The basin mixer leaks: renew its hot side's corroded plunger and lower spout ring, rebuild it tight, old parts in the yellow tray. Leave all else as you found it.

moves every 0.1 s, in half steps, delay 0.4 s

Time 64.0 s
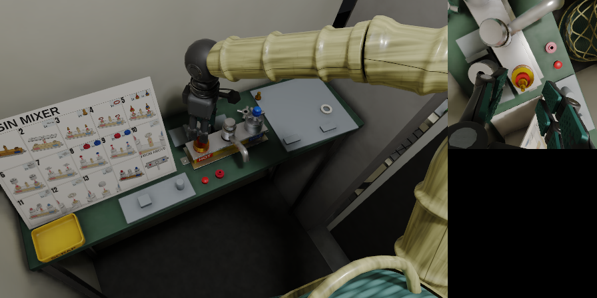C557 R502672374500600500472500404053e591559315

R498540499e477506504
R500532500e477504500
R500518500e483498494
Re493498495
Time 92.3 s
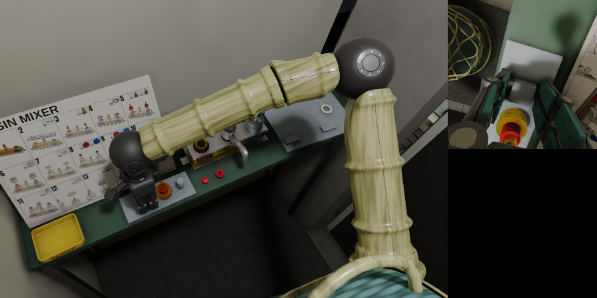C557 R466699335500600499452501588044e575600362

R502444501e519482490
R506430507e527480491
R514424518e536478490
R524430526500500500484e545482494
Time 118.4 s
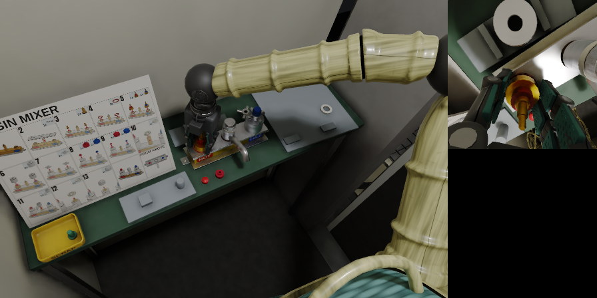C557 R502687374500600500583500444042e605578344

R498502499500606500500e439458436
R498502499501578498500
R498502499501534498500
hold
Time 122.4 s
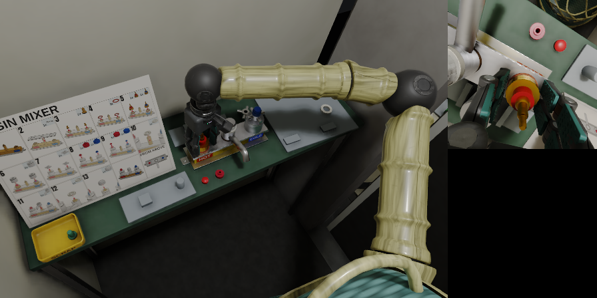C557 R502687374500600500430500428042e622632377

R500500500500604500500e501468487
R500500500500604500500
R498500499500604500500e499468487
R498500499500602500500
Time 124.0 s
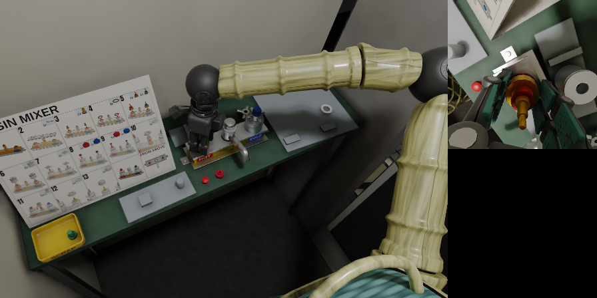C557 R502687374500600500539500592042e619604364

R500500500498608499500e474450462
R500500500500606500500e474454462
R500500500500608500500
R500500500500608500500e461446451
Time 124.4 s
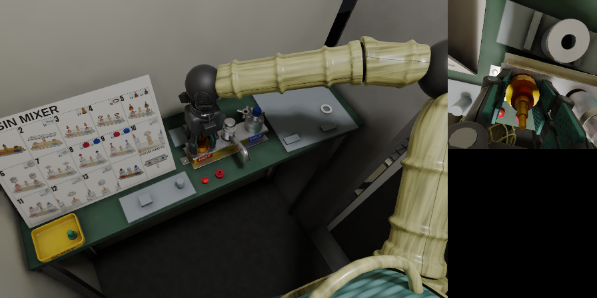C557 R502688374500600500597500523042e613590355

R500500500500608500500e459450450
R500500500500610500500
R500500500501608498500e446448439
R500502500501606498500
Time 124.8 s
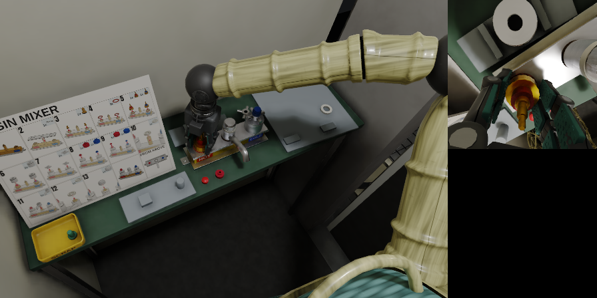C557 R502688374500600500583500444042e606579345

R500502500499608497500e435454434
R500502500499592497500
R500500500499548497500e468484471
hold
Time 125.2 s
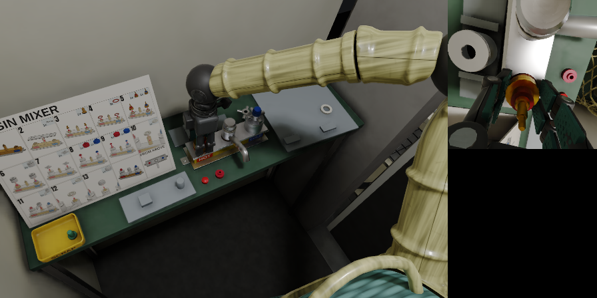C557 R502688374499600500524500403042e599571336

hold
R500500500501494498510e493498497
R500500500501486498500e488496493
R500500500501456498500e503504508
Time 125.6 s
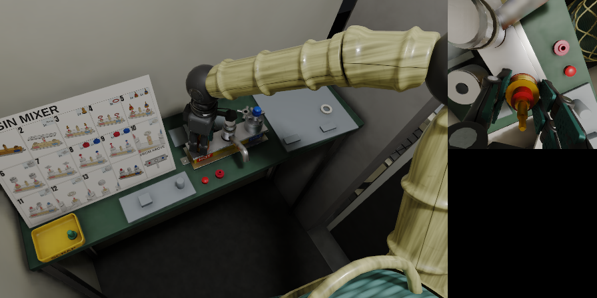C557 R502688374499600500472500404042e588563325

R498498499500426500500
R500500500498408499500e550534553
R500500500500398500500e557544563
R500500500500396500500
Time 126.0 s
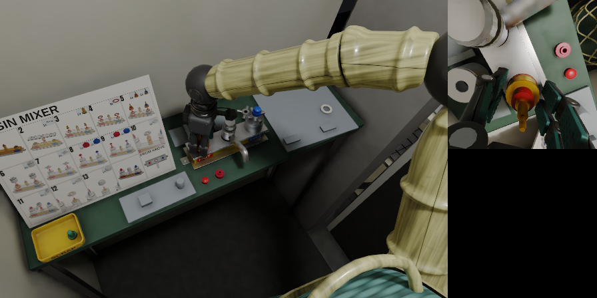C557 R502688374500600500488500401052e588563325

R500500500500394500500e552550560
R500500500500394500500e551554562
R500502500500396500500
R498500499500394500500e538556551
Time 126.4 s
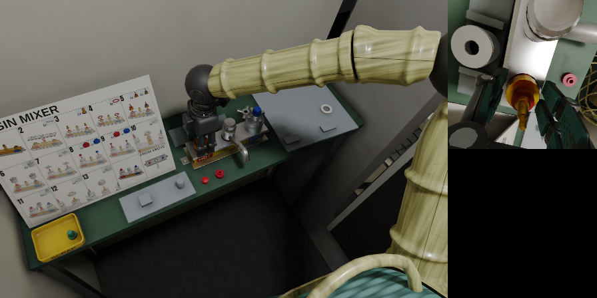C557 R502688374500600500551500414052e597569334

R499500497500394500500
R500502500500392500500e532556546
R500500500500394500500
R498500499500394500500e524554539
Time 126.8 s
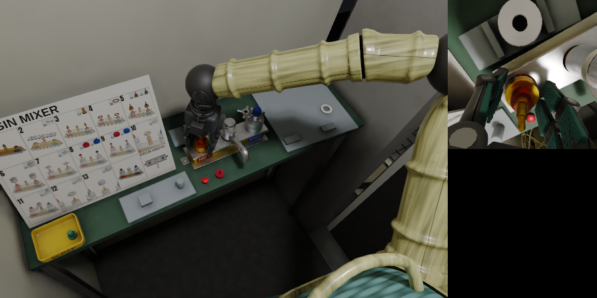C557 R502688374500600500598500478052e607580346

R498500499500394500500
R500502500500392500500e519552535
R501500498500394500500
R500500500500394500500e513548528
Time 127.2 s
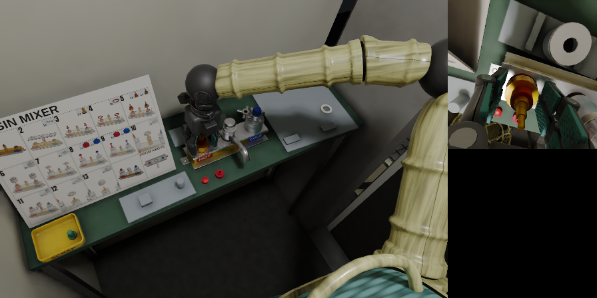C557 R502688374500600500582500557052e614592356

R498500499500394500500e511550528
R500502500500394500500
R500500500500392500500e509542523
R499500497500394500500e506544524
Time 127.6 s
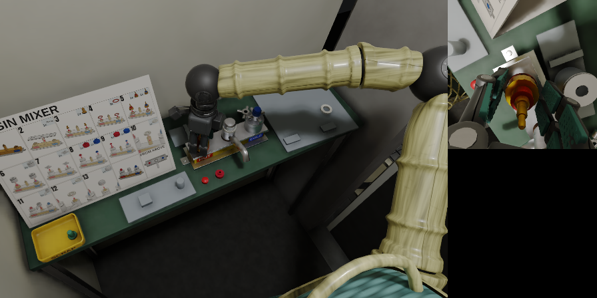C557 R502687374500600500504500600052e619606365

R498502499500396500500
R500500500500398500500e504538517
R500498500500398500500
R500502500500400500500e502538516
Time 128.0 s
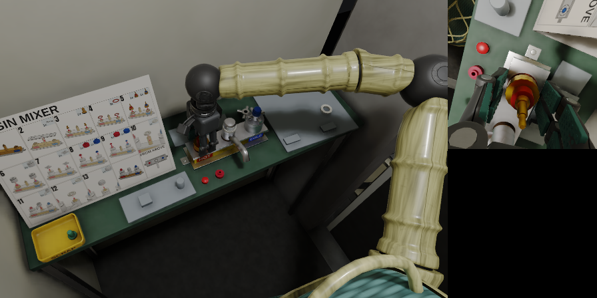C557 R502687374500600500430500571052e621616370

R499500497500400500500
R498500499500400500500e501534513
R500500500500398500500
R500502500500410500480e502530511
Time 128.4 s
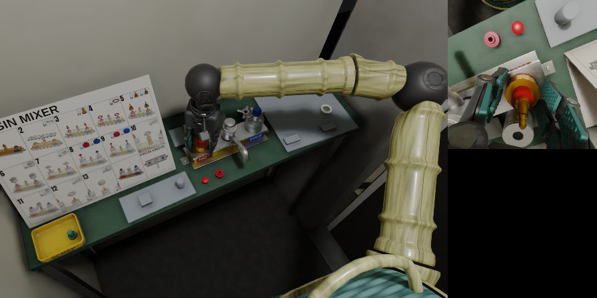C557 R502687375500600500401500510052e622621373

R500500500500446500500
R498500499500490500500
R500500500500542500500e504488495
R500500500500580500500
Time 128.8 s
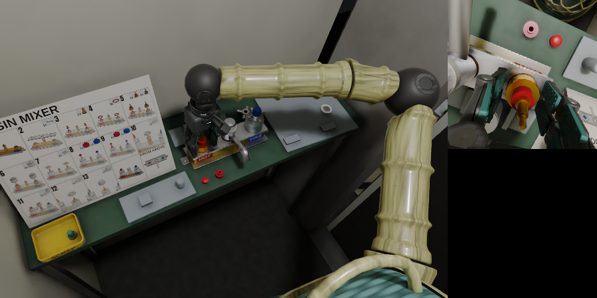C557 R502688375500600500421500438052e622629376

R500500500500592500500e498470489
R500500500500596500500e500474489
R500500500500594500500
R500500500500594500500e497468486
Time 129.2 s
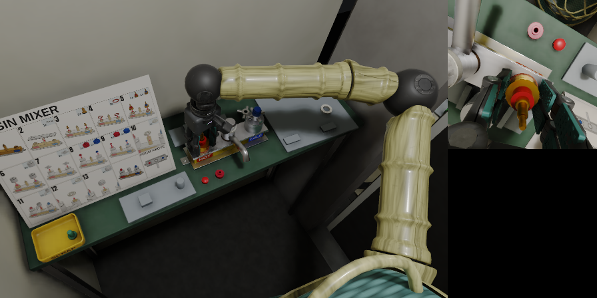C557 R502688374500600500417500444042e622630376

R500500500500594500500
R500500500500594500500e497468486
R500500500501594498500
R500500500501594498500e493466485
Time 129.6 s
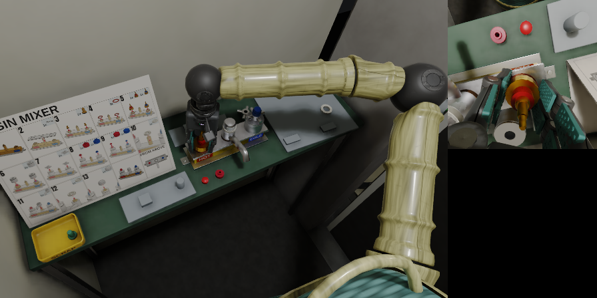C557 R502688374500600500403500523042e622621373

R500500500501594498500
R500500500498582499500e491468484
R500500500498546499500
hold
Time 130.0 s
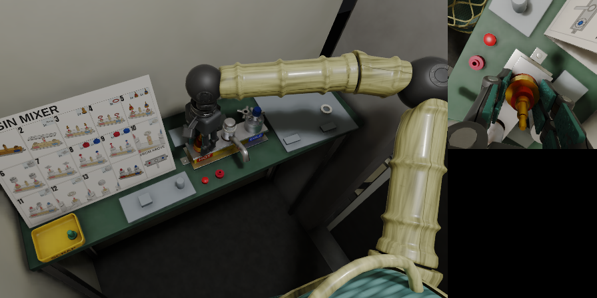C557 R502688374500600500435500576042e621616370

hold
R500500500498544499500e494486493
R500500500498588499500e490466481
R498500499498604499500e486458475
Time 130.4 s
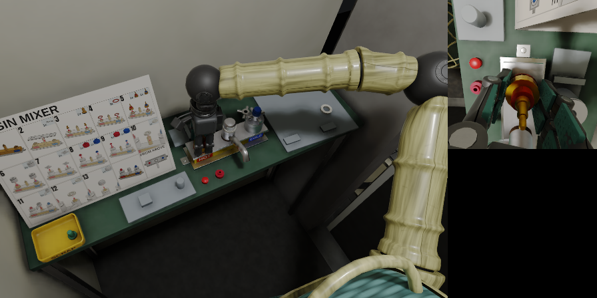C557 R502688374499600500477500597042e620609367

R500500500498608499500e485456473
R500500500498608499500
R500500500498608499500e480452469
R500500500498608499500
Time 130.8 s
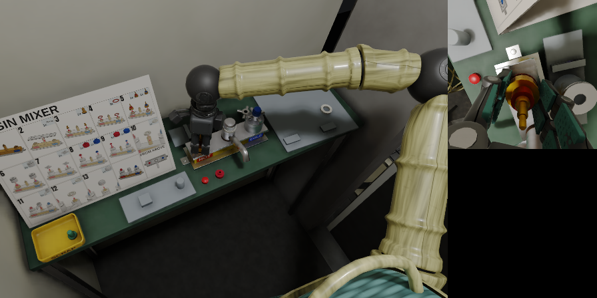C557 R502688374499600500520500598042e619606365

R500500500498608499500e475452465
R498500499498608499500
R500500500498602499500e470452461
R500500500500566500500
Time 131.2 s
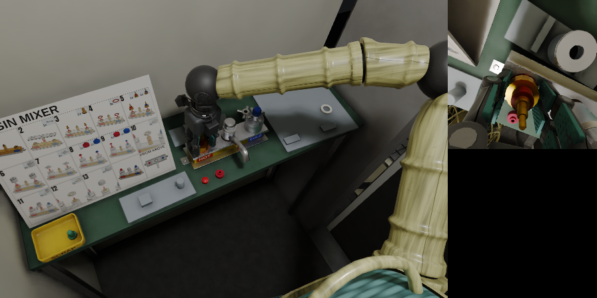C557 R502688374500600501586500551042e615595358

R500500500500524500500
R500500500500504500500
hold
R500500500500504500500
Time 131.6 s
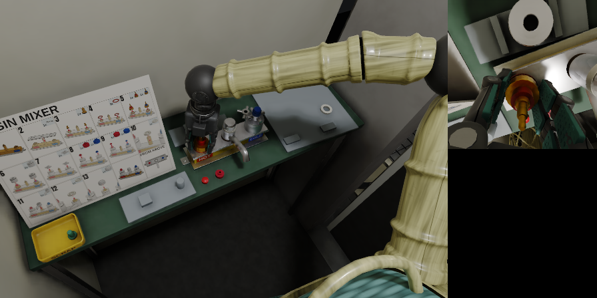C557 R502688374500600500597500477042e609583349

R500500500500536500500e489484485
R500500500500574500500
R498500499500592500500e464456454
R498500499500596500500
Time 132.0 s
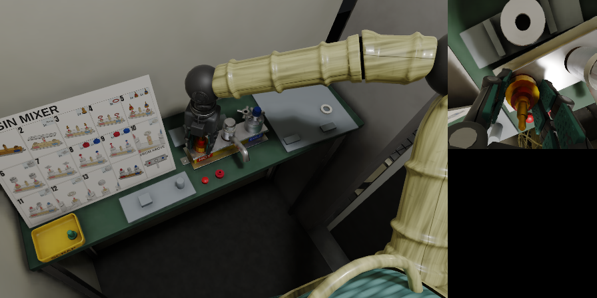C557 R502688374500600500596500471042e608582348

R500500500500600500500e452454445
R500500500500604500500
R500500500501606498500e441454437
R498500499501602498500
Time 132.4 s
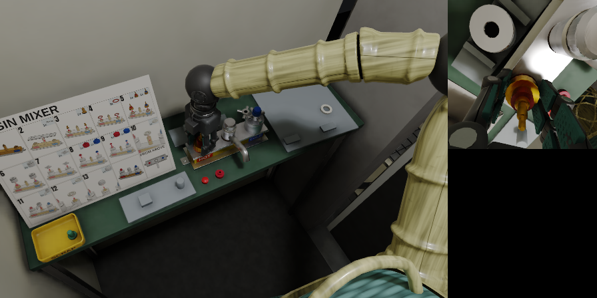C557 R502688374500600500569500427042e603576342

R498500499501588498500e443466442
R500500500502576501500
R500500500500568500500e425470428
R500502500501566498500e387466399
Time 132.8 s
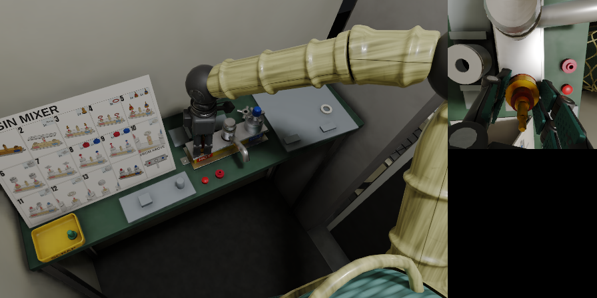C557 R502688374500600499503499400043e593567330

R498502499501566498500e363474381
R500502500503564499500e355488380
R500500500503552497500e378500400
R501500498501532496500
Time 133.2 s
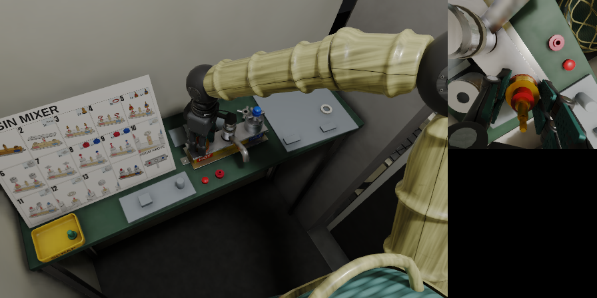C557 R502688374499600499453499412043e581560318

hold
hold
R500500500501506498510
R500500500501506498508
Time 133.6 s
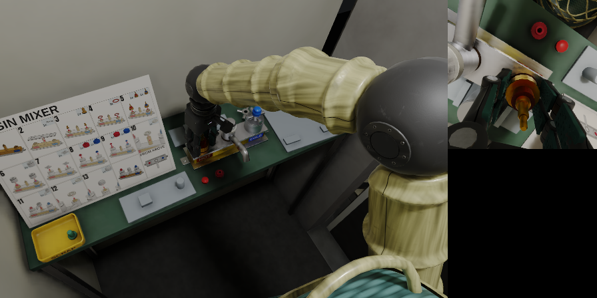C557 R502689374500600499423499436043e554557295

hold
hold
R501492498
R501476498
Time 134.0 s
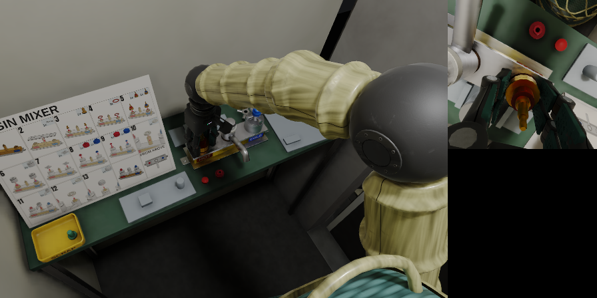C557 R502689374500600500423500436050e553557295

R500458500
R500446500
R498442499
R498442499
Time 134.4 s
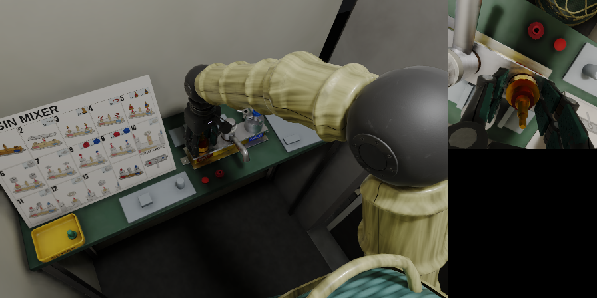C557 R502686374500600500422500438050e553557293

R500450511
R500464532500498500500
R501480554500496500514
R499494570500494500500
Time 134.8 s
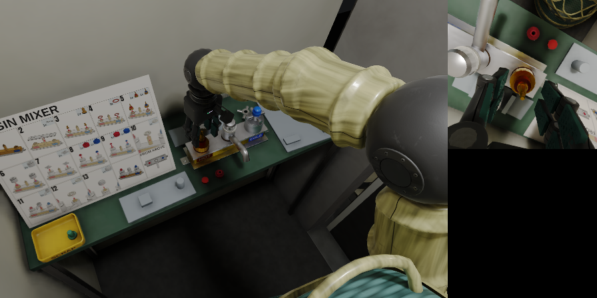C557 R501675374500600500422500438050e555555288

R498512572500494500500e500522568
R500532562500496500500
R500552545500496500500
R498566527502494501500
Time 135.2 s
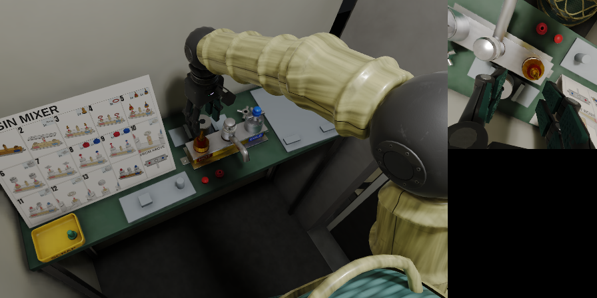C557 R502668383500600500423500436062e556555290

R499568515
R502558507502496501500e493516529
R501540503
R500518500
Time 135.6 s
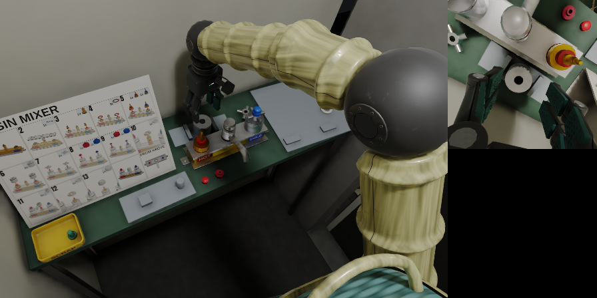C557 R501677395500600499425500433064e555560304

hold
hold
hold
R501514498
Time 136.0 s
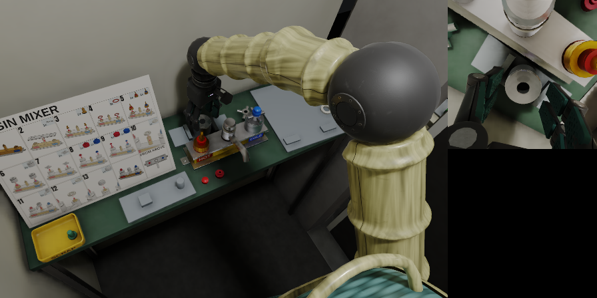C557 R502688397500600500427500431064e553564310

R501526498
R500532500
R500528500
R498516499
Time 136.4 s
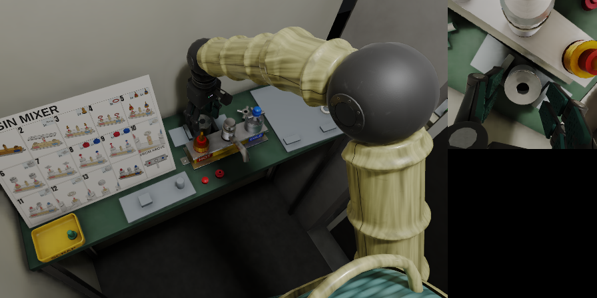C557 R501689396500600500427500432064e552564311

hold
R500500500
R500500500500500500486
hold
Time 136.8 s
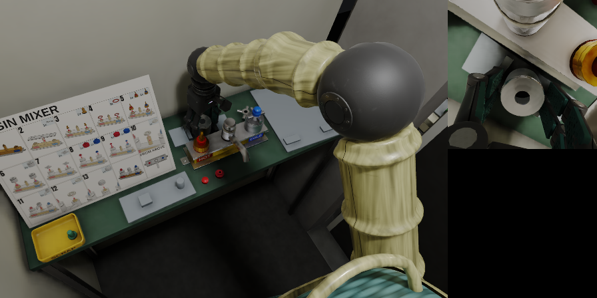C557 R501695396500600500427500432064e550566313

hold
R500500500500500500493
hold
hold
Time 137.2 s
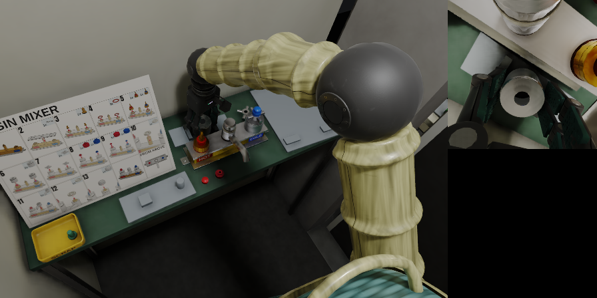C557 R501695396500600500427500432054e550566313

R501500498500500500504
hold
hold
hold
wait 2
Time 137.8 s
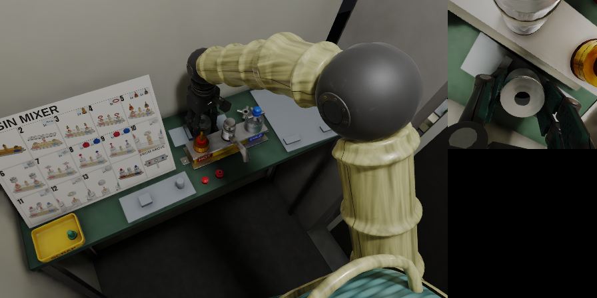C557 R501695396500600500427500432054e550566313

R500478500500484500500
R500452500500468500500e540484501
R500422494500450500500e563474496
R499404487500434500500e576470491
R499400474500430500500e580470488
R500408461498432499500
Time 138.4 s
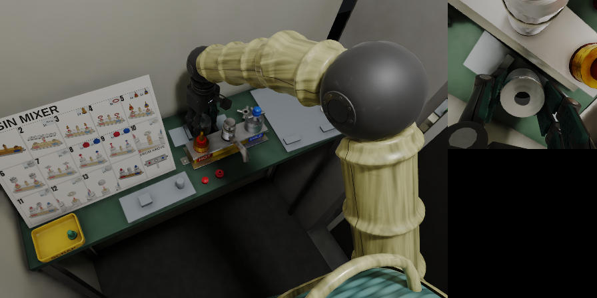C557 R501692396500600500433500426054e551566313

R500428449498436499500
R500452438498440499500
R500472432500442500500e561484487
R499490435500446500500
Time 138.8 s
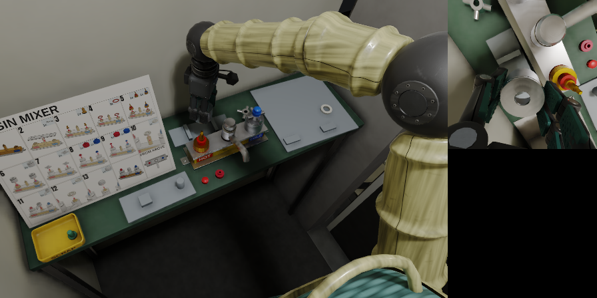C557 R501669391500600500482500402054e571558309

R499514457498458499500
R499538480498472499500
R498552495497486501500
R501554498e493512525
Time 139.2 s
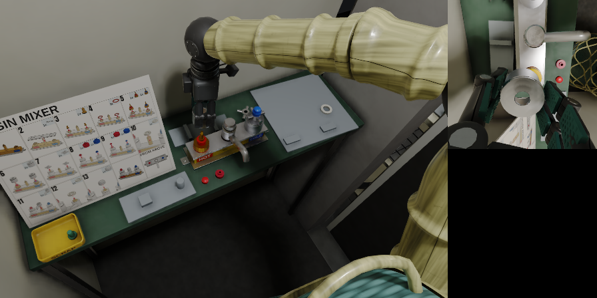C557 R502662377500600501527501404054e584554305

R501548498500500500500e490510522
R498540499e488508515
R498522499
hold
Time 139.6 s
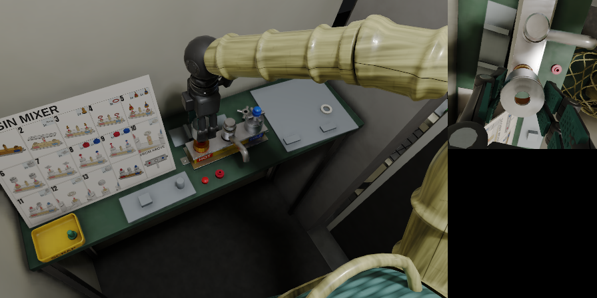C557 R502671374500600500540500408054e585555309

hold
hold
R500502500
R498506499
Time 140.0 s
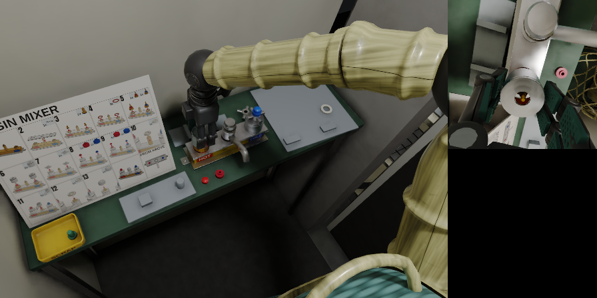C557 R502678374500600500539500408054e582557312

R498512499
R500520500
R500526500
R500526500
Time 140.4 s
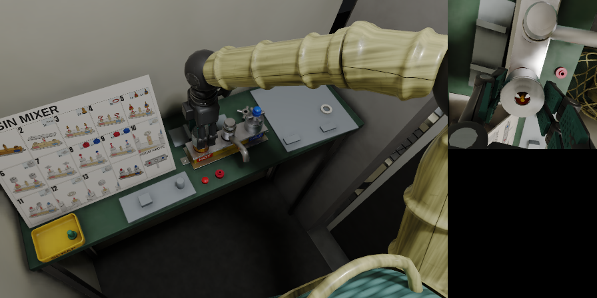C557 R502678374500600500539500408054e582557312

R500520500
R500514500
R500506500
hold
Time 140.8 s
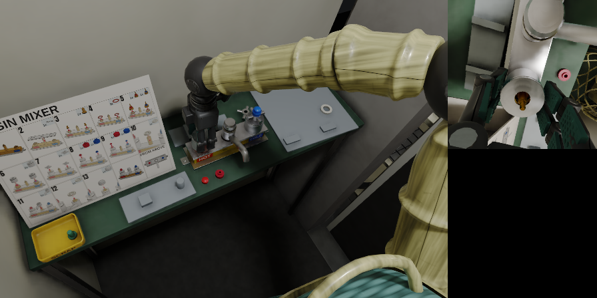C557 R501683374500600500539500408054e580558313

hold
R500502500500500500510
R500502500500500500509
hold
hold
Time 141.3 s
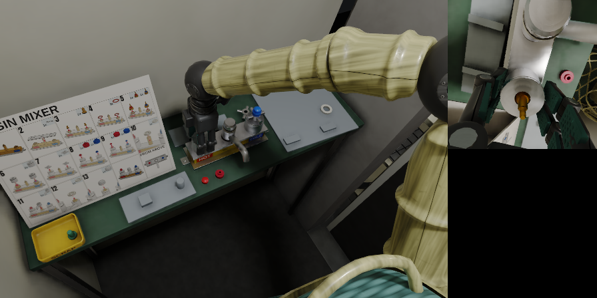C557 R502685374500600500539500408054e579559314

R498488499
R498470499e515494493
R500454500
R503442499
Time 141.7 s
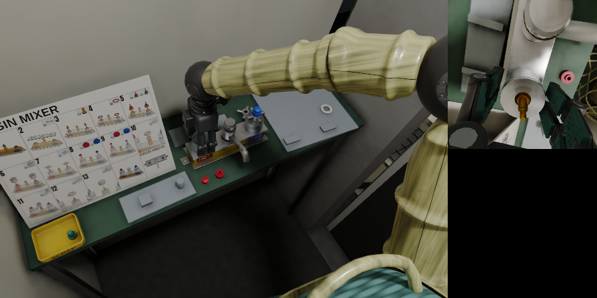C557 R502686374500600500539500408063e579559315

R502438501500492500500
R504436506500480500500e537494497
R517444522500470500493e552504516
R536456541500460500500e562514534
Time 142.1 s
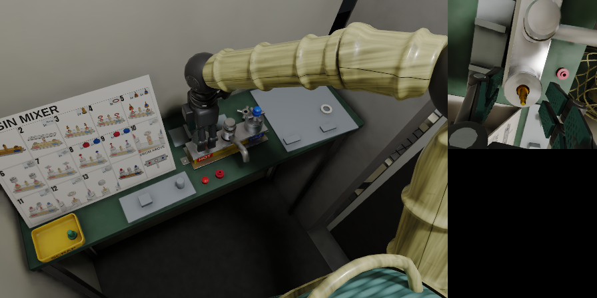C557 R502678374500600500539500408063e582557313

R548472559500448500500e572524551
R562488573500442500500e576534563
R569498582500442500500e578542566
R573504584501444498500e574546563
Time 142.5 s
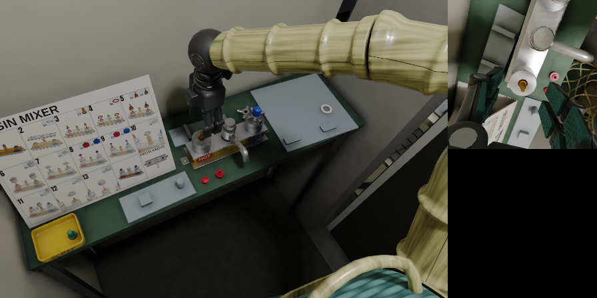C557 R504665377500600500555500417057e590556312

R568508580501446498500e566548557
R562514573500446500500e558550554
R553530563500446500500e551550552
R545552551503448499500e541550550
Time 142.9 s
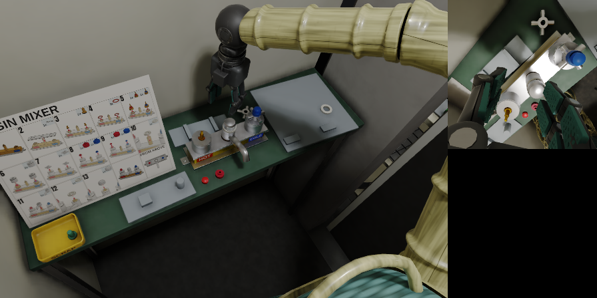C557 R518662394499600500585500448056e607563325

R533568538503448499500e533550547
R520574525500450500500e526548544
R513578516500452500500e518546541
R509582510503452499500e517546541
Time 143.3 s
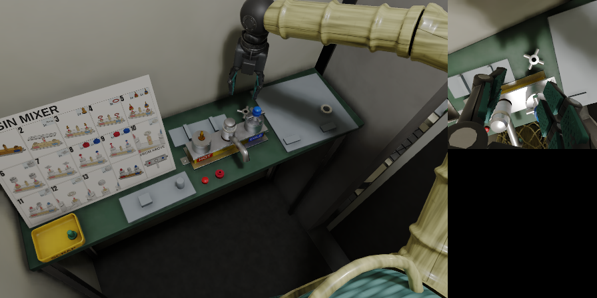C557 R532667410499600499599500487056e621574337

R505574504502456501500
R502558501500464500500
R501540498500476500500
R498518499500490500500
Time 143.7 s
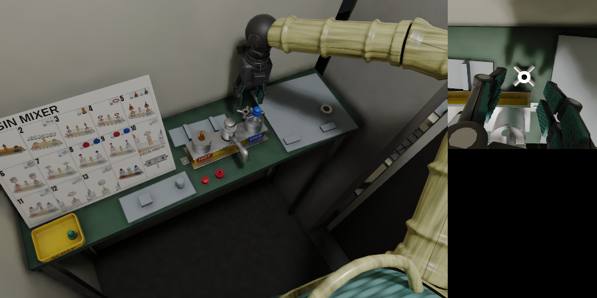C557 R536684415500600500597500525056e627585347

hold
hold
hold
R498510499
